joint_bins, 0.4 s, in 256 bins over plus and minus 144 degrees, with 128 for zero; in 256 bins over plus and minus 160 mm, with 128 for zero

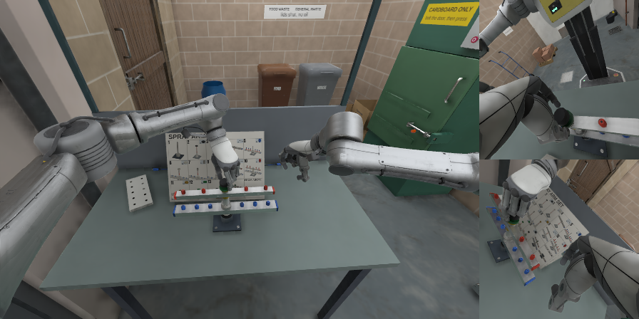R joints 62 71 -64 125 59 -58 47, 627 -212 243, 1 1 -100, 88 47 1, 29, tips 15 19 122, 17 81 123, 7 47 80, -11 43 71. L joints 85 29 -71 69 125 -91 -90, 634 13 212, 0 2 -100, 84 54 1, 29, tips 13 -19 134, 16 -82 136, 7 -47 79, -11 -44 71. Torso joints 779. Base. Head -4 37. Camera 145 -9 672, 80 -5 -60, -6 -100 0

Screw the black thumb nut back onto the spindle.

128 128 128 128 128 128 128 72 128 128 128 128 128 128 128 128 128 128 128 128 129 140 119 150 119 161 171 72 128 128 128 128 128 128 128 128 128 128 128 128 129 128 128 128 128 128
